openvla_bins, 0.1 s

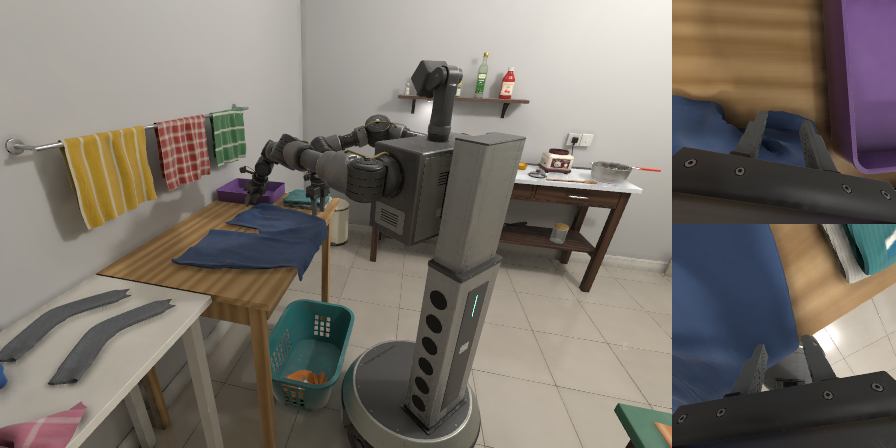R -78 -58 1441, -2 91 42, 59 -33 73, 44. L -393 -102 1507, -43 70 57, 47 -36 81, 42. Base. Camera 714, 2 -91 -42

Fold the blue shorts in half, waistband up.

128 131 129 128 128 128 102 127 131 130 128 128 128 98 128 128 128
